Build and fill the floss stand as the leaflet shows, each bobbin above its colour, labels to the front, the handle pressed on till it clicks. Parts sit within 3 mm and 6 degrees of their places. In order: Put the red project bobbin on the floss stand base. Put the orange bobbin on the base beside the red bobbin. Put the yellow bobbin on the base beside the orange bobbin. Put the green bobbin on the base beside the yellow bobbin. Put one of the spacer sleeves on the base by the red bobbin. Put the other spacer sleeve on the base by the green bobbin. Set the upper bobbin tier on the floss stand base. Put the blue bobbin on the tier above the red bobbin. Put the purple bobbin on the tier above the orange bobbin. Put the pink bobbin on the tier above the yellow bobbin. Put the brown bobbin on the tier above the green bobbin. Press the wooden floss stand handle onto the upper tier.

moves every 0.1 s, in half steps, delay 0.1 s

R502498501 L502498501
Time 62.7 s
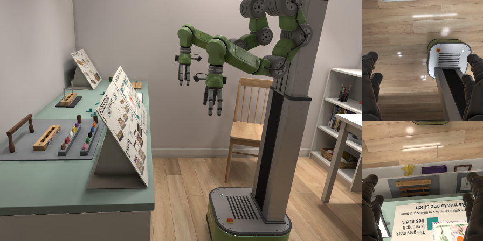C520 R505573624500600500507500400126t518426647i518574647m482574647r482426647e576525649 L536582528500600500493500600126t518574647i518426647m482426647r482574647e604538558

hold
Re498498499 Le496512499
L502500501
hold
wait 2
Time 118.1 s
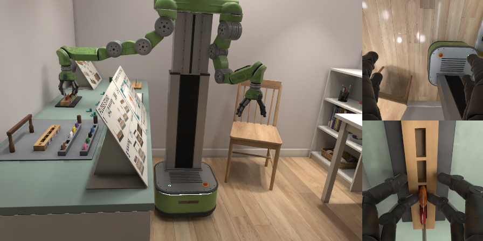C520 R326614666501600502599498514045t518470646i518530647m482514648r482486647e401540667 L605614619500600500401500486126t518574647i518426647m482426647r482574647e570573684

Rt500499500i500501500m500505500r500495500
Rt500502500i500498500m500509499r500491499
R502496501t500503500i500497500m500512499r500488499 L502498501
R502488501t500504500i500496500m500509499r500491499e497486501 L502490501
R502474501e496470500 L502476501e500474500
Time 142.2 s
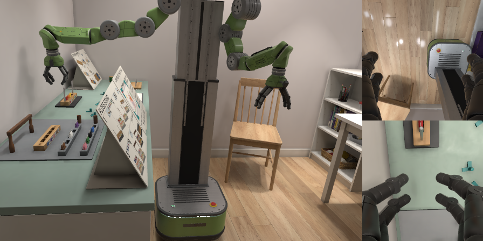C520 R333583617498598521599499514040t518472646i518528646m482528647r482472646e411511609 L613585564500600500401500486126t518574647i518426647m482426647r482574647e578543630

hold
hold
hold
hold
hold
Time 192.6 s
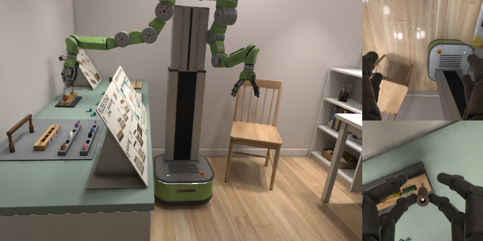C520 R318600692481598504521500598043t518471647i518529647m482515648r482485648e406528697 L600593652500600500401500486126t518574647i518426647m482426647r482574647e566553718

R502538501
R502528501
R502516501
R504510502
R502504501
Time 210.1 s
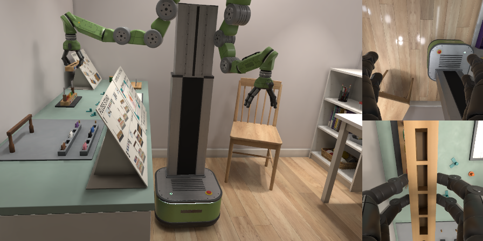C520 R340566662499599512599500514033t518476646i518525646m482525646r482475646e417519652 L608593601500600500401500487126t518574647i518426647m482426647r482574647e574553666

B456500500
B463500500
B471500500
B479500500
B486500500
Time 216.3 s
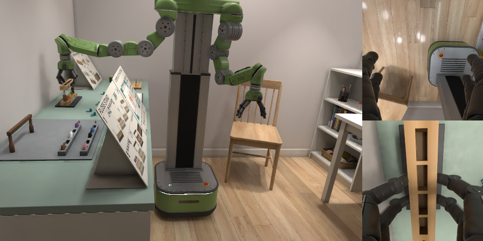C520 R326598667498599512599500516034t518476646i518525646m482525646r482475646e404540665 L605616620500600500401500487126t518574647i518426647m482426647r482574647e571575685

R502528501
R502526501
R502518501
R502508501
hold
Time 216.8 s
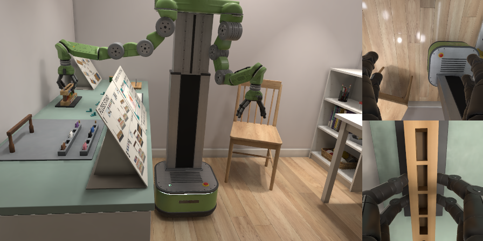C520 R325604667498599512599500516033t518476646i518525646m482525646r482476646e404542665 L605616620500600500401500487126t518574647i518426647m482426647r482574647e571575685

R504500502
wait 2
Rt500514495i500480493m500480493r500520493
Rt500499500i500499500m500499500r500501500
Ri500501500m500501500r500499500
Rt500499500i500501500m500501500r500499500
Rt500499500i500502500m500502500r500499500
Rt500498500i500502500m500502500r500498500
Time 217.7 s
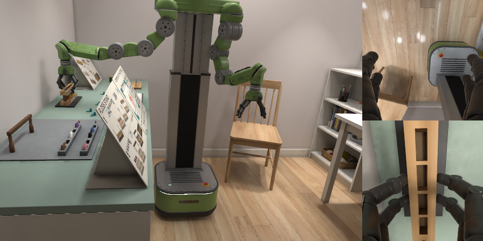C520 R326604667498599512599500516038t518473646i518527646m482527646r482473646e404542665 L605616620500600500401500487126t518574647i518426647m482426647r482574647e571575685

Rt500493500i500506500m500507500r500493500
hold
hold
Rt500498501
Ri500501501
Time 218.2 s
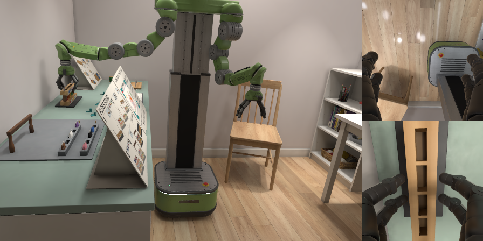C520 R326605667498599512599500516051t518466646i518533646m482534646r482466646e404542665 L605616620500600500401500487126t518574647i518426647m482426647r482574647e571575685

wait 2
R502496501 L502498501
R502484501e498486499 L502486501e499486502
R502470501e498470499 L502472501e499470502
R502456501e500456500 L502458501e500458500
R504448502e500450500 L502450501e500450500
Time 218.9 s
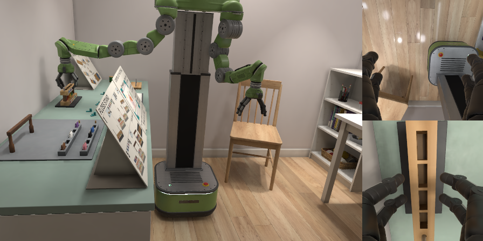C520 R326599667498599512599500516052t518466647i518534647m482534646r482466646e404537665 L605611620500600500401500487126t518574647i518426647m482426647r482574647e571570685

R504440502e497448501 L502444501e500446500
R502444501e497450501 L501448503e500450500
R502452501e497454501 L502452501e500454500
R502454501e497454501 L502454501e500454500
R502454501e499454502 L502456501e500456500
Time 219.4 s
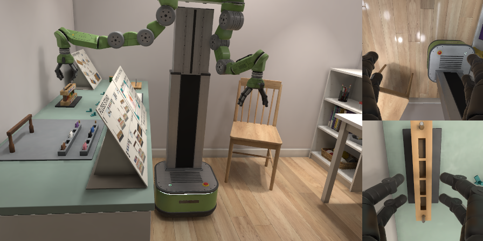C520 R326585667498599512599500516052t518466647i518534647m482534646r482466646e404524665 L605597620500600500401500487126t518574647i518426647m482426647r482574647e571556685

R502454501e500454500 L502458501e500456500
R504456502e500456500 L502458501e500456500
R504460502e500456500 L502462501e499458502
R504470502e498462499 L502472501e499466502
R502484501 L502486501
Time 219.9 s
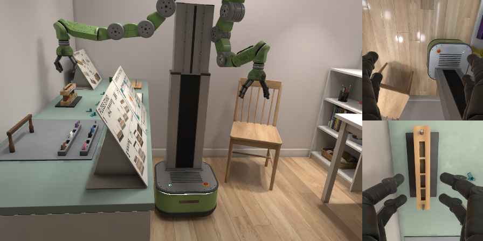C520 R326575667498599512599500516052t518466647i518534647m482534646r482466646e404513665 L605586620500600500401500487126t518574647i518426647m482426647r482574647e571545685

hold
hold
hold
hold
hold
B506500500
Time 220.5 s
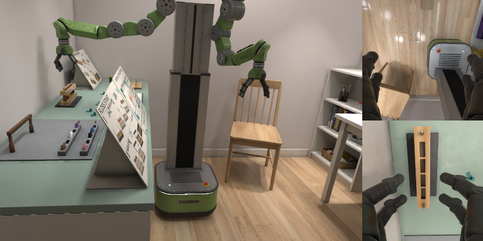C520 R326574667498599512599500516052t518466647i518534647m482534646r482466646e404512665 L605586620500600500401500487126t518574647i518426647m482426647r482574647e571545685

B518500501
B530500502
R504498487 B533500502
B527500501
B514500500
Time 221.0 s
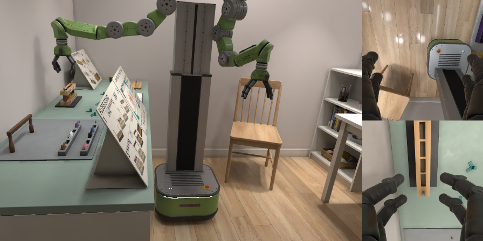C520 R328574651498599513599500516052t518466647i518534647m482534646r482466646e406512652 L607586606500600500401500486126t518574647i518426647m482426647r482574647e573545672

hold
hold
hold
hold
hold
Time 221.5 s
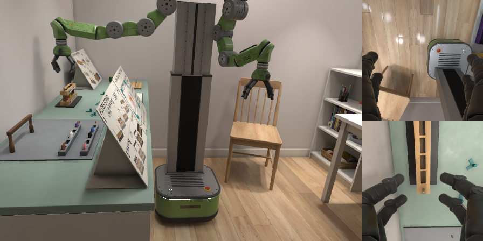C520 R327574655498599512599500516052t518466647i518534647m482534646r482466646e406512652 L607585609500600499401500486126t518574647i518426647m482426647r482574647e573545672

hold
hold
hold
hold
R508496497t500503500i500497500m500498501r500502501
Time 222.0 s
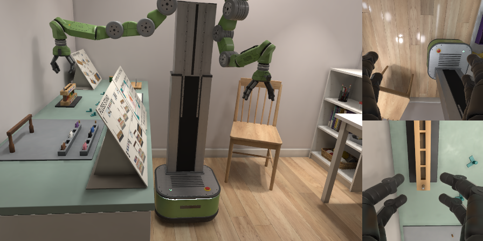C520 R328574652498599513599500516052t518466647i518534647m482534646r482466646e406512651 L607586606500600500401500486126t518574647i518426647m482426647r482574647e573545672

R518496482t500505500i500495500m500496501r500504501
R529500463t500505500i500495500
R536504449498500499500t500501500i500499500m500499500r500501500
R545510435t500508498i500489497m500489497r500511497
R550514429498500499500t500502500i500499500m500497500r500503500
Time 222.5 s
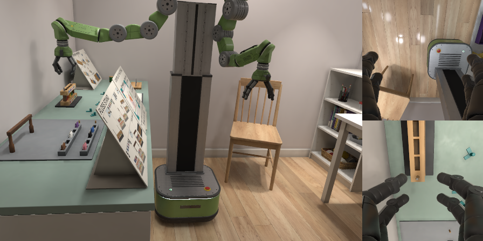C520 R335575641498599512599500516042t518471647i518528647m482530646r482470647e413518647 L607586606500600500401500486126t518574647i518426647m482426647r482574647e573545672

R557518423496500498500t500506499i500492498m500492498r500508498
R559518420t500498501i500504501m500503501r500497501
R559520420496500498500
R560522418496500500500i500504501
R561524416496500500500
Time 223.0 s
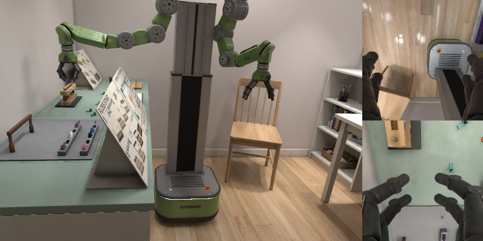C520 R350581619498600509599501516039t518473647i518527646m482527646r482472646e424526639 L607586606500600500401500486126t518574647i518426647m482426647r482574647e573545672

R561522416496500498500t500499500
R560522418496500498500
R560524418496500498500
R557524419496500498500
R559524420496500498500
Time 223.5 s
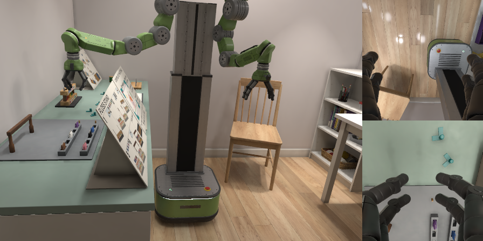C520 R366588596499600507599500516040t518472647i518528647m482528646r482472646e433532632 L607586606500600500401500486126t518574647i518426647m482426647r482574647e573545672

R560524418496500500500
R560526418496500500500
R559524420496500500500
R559526420496500498500
R559526420495500497500
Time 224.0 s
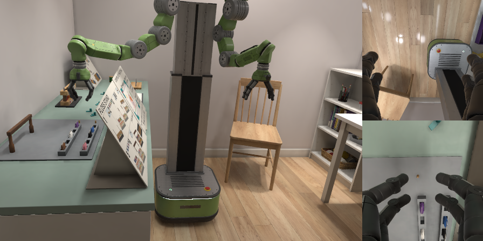C520 R382595574499600504599500516040t518472647i518528647m482528646r482472647e439535623 L607586606500600500401500486126t518574647i518426647m482426647r482574647e573545672

R559526420
R556526421496500500500
R555526424496500500500
R551524431496500500500
R545522440496500500500
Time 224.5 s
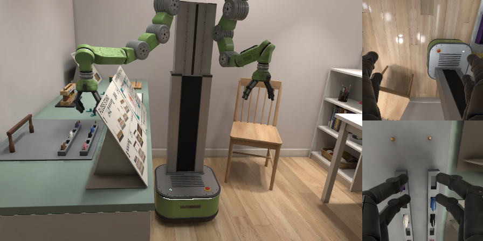C520 R397603553500600502599500516040t518472647i518528647m482528646r482472647e443534613 L607586606500600500401500486126t518574647i518426647m482426647r482574647e573545672

R537520451496500500500
R530516461
R520514472
R513512482497500501500
R508506493
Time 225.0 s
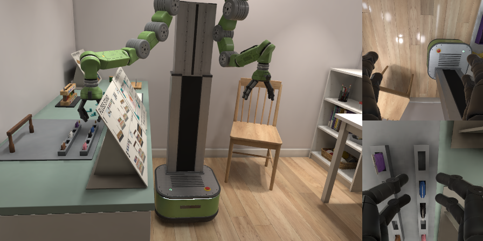C520 R404608542500600500599500516040t518472647i518528647m482528646r482472647e444532607 L607586606500600500401500486126t518574647i518426647m482426647r482574647e573545672

hold
hold
hold
hold
hold
R500498500
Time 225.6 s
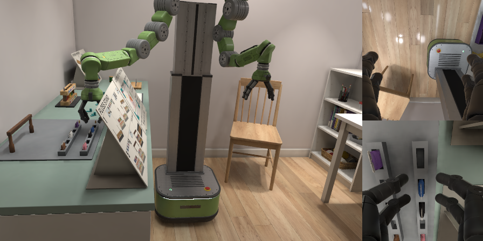C520 R404608542500600500599500516040t518472647i518528647m482528646r482472647e445532607 L607586606500600500401500486126t518574647i518426647m482426647r482574647e573545672

hold
hold
hold
R501510503
R500524500
R498528499
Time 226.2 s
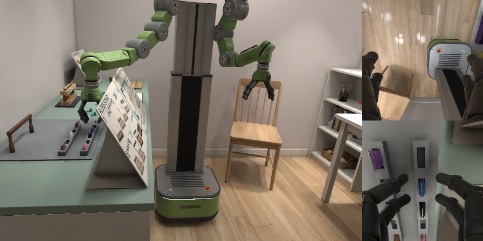C520 R404610542500600500599500516040t518472647i518528647m482528646r482472647e444531606 L607586606500600500401500486126t518574647i518426647m482426647r482574647e573545672

R498524499
R500520500
R501516503
R503508504
hold
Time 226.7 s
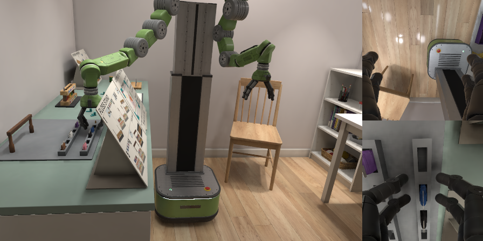C520 R403617541500600500599500516040t518472647i518528647m482528646r482472647e443530604 L607586606500600500401500486126t518574647i518426647m482426647r482574647e573545672

hold
Rm500492500r500508500
Rm500489500r500511500
Rm500489500r500511500
Rm500488499r500512499
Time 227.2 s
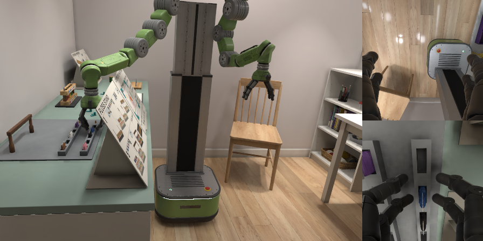C520 R403617541500600500599500516040t518472647i518528647m482519647r482481647e443530604 L607586606500600500401500486126t518574647i518426647m482426647r482574647e573545672

Rm500488498r500512498
Rm500488498r500512498
Rm500489498r500511498
Rm500487497r500513497
Rm500486496r500514496
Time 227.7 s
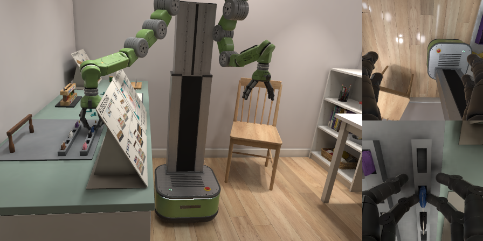C520 R403616541500600500599500516040t518472647i518528647m482512647r482488647e443530604 L607586606500600500401500486126t518574647i518426647m482426647r482574647e573545672

Rr500514495
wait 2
R501492503
R501480503
R502466501
R501458503
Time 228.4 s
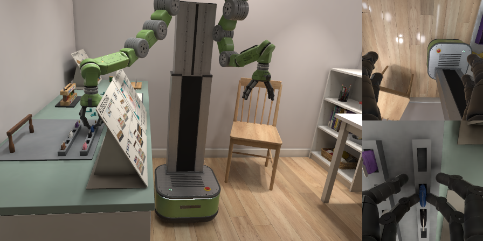C520 R403613541500600500599500516040t518472647i518528647m482512648r482488648e443531605 L607586606500600500401500486126t518574647i518426647m482426647r482574647e573545672

R503456504
R501460503
R502474501
hold
hold
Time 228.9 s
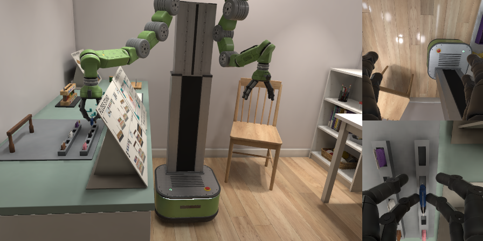C520 R403605541500600500599500516040t518472647i518528647m482512648r482488648e444531606 L607586606500600500401500486126t518574647i518426647m482426647r482574647e573545672

hold
R493490514
R484480528
R476474544
R468474556503500499500
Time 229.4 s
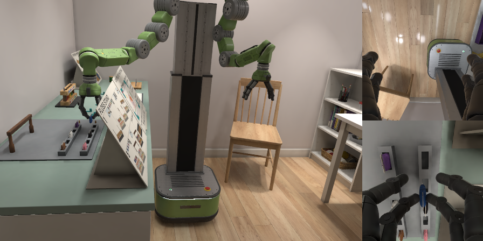C520 R400602546500600499599500516040t518472647i518528647m482512648r482488648e444533610 L607586606500600500401500486126t518574647i518426647m482426647r482574647e573545672

R459472567504500500500
R452468577
R448468584
R445468587504500500500
R445468587
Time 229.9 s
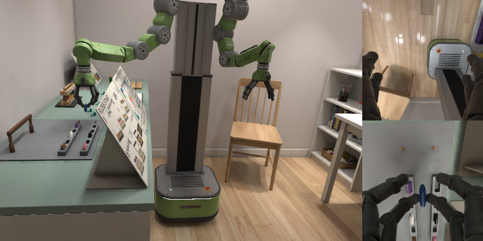C520 R387594566500600501599500516040t518472647i518528647m482512648r482488648e441535621 L607586606500600500401500486126t518574647i518426647m482426647r482574647e573545672

R445468587504500500500
R447470587504500500500
R447470587504500500500
R446472589504502500500
R444472588504502502500
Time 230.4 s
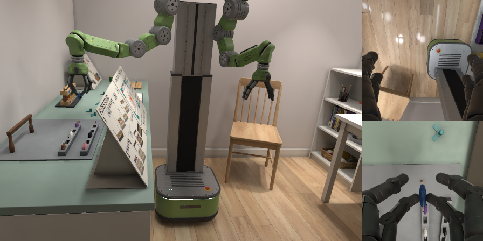C520 R372587589500600504599500515040t518472647i518528647m482512648r482488648e435533630 L607586606500600500401500486126t518574647i518426647m482426647r482574647e573545672

R444472588504500502500e473476527 Le500502500
R445470587504500500500
R447470587504500500500
R447472587504500502500
R446472589504500502500
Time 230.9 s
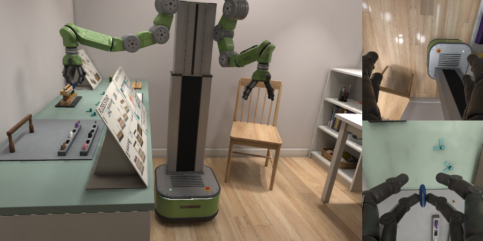C520 R356580612499600507599499515040t518472647i518528647m482512648r482488648e428527637 L607586606500600500401500486126t518574647i518426647m482426647r482574647e573545672

R444472588504500502500
R444474588504500502500
R447474587504500502500
R447474587504500502500
R448476584504500502500
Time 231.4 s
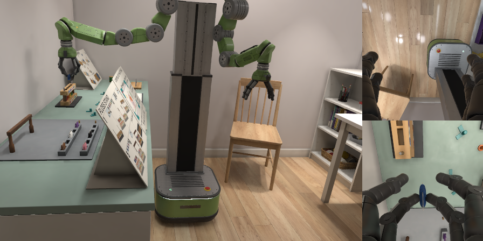C520 R341573636499600509599500515040t518472647i518528647m482512648r482488648e417519645 L607586606500600500401500486126t518574647i518426647m482426647r482574647e573545672

R454480577
R458482568504500502500
R466486557
R473490547
R482496533
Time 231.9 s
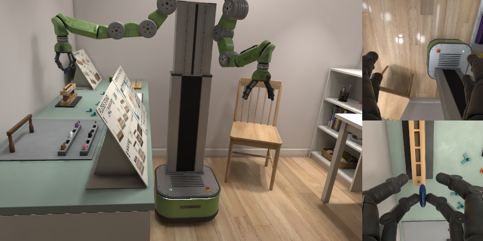C520 R330569653499599511599499515040t518472647i518528647m482512648r482488648e407512652 L607586607500600500401500486126t518574647i518426647m482426647r482574647e573545672

R487498523
R495500511
hold
R504500502
hold
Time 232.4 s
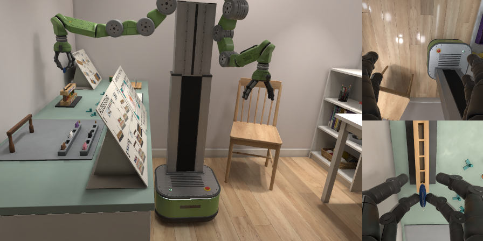C520 R328569656498599512599500515040t518472647i518528647m482512648r482488648e406510653 L607586607500600500401500486126t518574647i518426647m482426647r482574647e573545672

hold
R502498501
R502502501e498502499 L502504501e502504501
R502514501e498514499 L502516501e502514501
R502530501e500526500 L502532501e499526502
R502540501e500534500 L502544501e499534502
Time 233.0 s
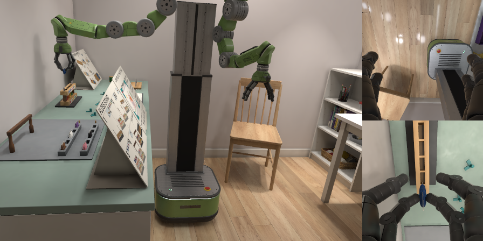C520 R328573656498599512599500515040t518472647i518528647m482512648r482488648e406513653 L607589606500600500401500486126t518574647i518426647m482426647r482574647e573548672

R502538501e500536500 L502542501e499536502
R502534501e500536500 L502536501e500536500
R502532501e500536500 L502534501e500536500
R504534502e500536500 L502536501e500536500
R504532502e500534500 L502534501e500536500
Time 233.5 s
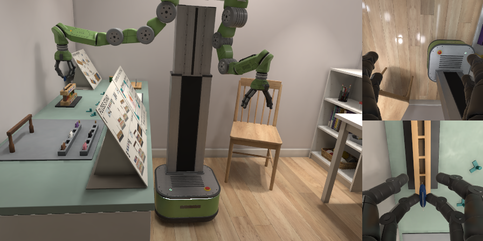C520 R328584656498599512599500515040t518472647i518528647m482512648r482488648e406523653 L607600606500600500401500486126t518574647i518426647m482426647r482574647e573558672

R502532501e500534500 L502534501e500534500
R502532501e498534499 L502534501e500534500
R502528501e498532499 L502530501e500532500
R502514501e498524499 L502518501e503526499
Re500512500 Le501512498
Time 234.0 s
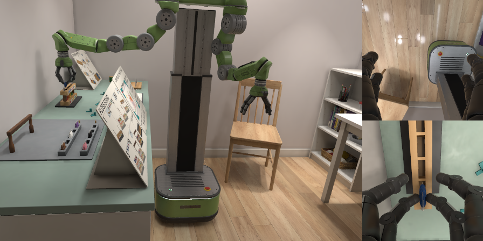C520 R327591656498599512599500515040t518472647i518528647m482512648r482488648e406532653 L607608606500600500401500486126t518574647i518426647m482426647r482574647e573567672

hold
R504500502
hold
hold
R503502499
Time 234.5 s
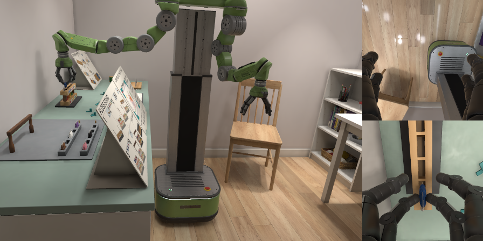C520 R328591656498599512599500515040t518472647i518528647m482512648r482488648e406532653 L607608607500600500401500486126t518574647i518426647m482426647r482574647e573567672

R502506496503500499500
R502508496
R501506498501500498500
R504506497
R502504496
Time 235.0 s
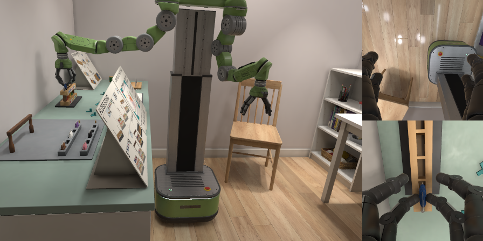C520 R328593655500599513599498515040t518472647i518528647m482512648r482488648e405532652 L607608606500600500401500486126t518574647i518426647m482426647r482574647e573567672

L502500501
hold
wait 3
R504500500
hold
hold
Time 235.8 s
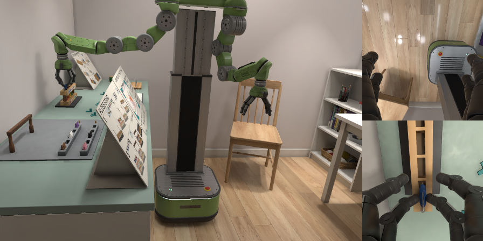C520 R328594654500599513599498515040t518472647i518528647m482512648r482488648e405533652 L607608607500600500401500486126t518574647i518426647m482426647r482574647e573567672

hold
R500498500
hold
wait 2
R502500501
R502502501
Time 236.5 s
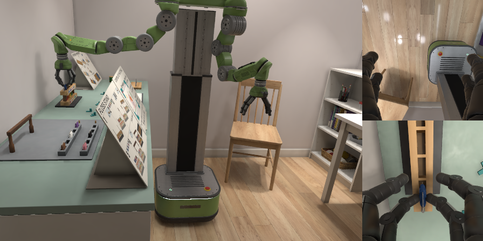C520 R327594654500599513599499515040t518472647i518528647m482512648r482488648e405532652 L607608606500600500401500486126t518574647i518426647m482426647r482574647e573567672

R502508505494500499500
R501512507489500499500
R500514509485500499500
R500514509483500498500
R501508507487500498500
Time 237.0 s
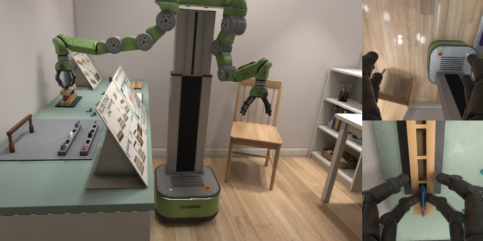C520 R327598655501600503599499515040t518472647i518528647m482512648r482488648e404533655 L607608607500600500401500486126t518574647i518426647m482426647r482574647e573567672

hold
hold
hold
Rm500493498r500507498
Rm500499500r500501500
Rt500499500i500501500m500501500r500499500
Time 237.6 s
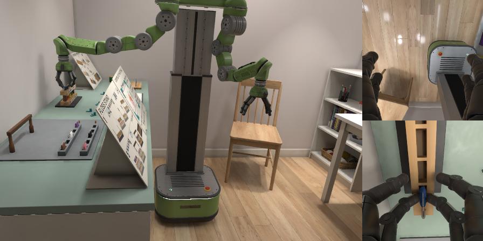C520 R327598656501600500599499515040t518472647i518528647m482513648r482487648e404533656 L607608607500600500401500486126t518574647i518426647m482426647r482574647e573567672

Rt500498500i500502500m500502500r500498500
Rt500497500i500503500m500502499r500498499
Rt500496500i500504500m500503499r500497499
Rt500496500i500504500m500508499r500492499
Rt500499500i500502500m500512499r500488499
Rt500502500i500499500m500512499r500488499
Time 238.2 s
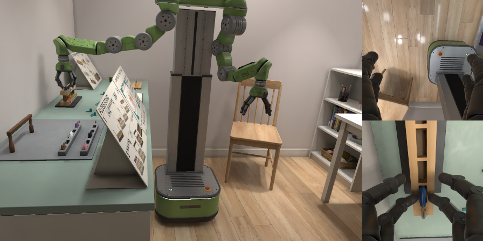C520 R327598656501600501599499515049t518467647i518532647m482520647r482480647e404533656 L607608607500600500401500486126t518574647i518426647m482426647r482574647e573567672

R504496502t500504500i500497500r500492500 L502498501
R504486502t500504500i500496500e500486500 L502488501
R502470501e498468499 L502472501e500470500
R502454501e498454499 L502458501e500454500
R504448500e500450500 L502452501e500448500
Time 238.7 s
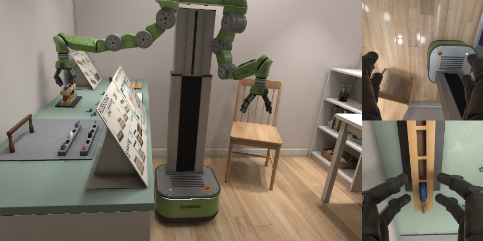C520 R327593656501600501599499515041t518472647i518528647m482528646r482472647e404527656 L607602606500600500401500486126t518574647i518426647m482426647r482574647e573561672

R502448501e498448499 L502450501e500450500
R502456501e498454499 L502458501e500456500
R502470501e498468499 L502472501e499470502
hold
hold
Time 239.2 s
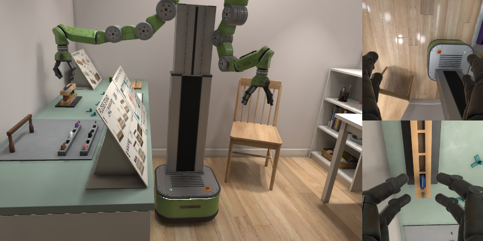C520 R327584656501600501599499515041t518472647i518528647m482528646r482472647e404518656 L607593607500600500401500486126t518574647i518426647m482426647r482574647e573552672

hold
hold
R510494489
R516492477
R524496460
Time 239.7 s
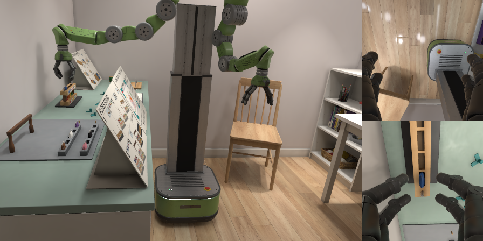C520 R328583654501600500599499515041t518472647i518528647m482528646r482472647e404518656 L607593607500600500401500486126t518574647i518426647m482426647r482574647e573552672

R531502446
R538508430
R544512419
R549514413500500500500
R551516409
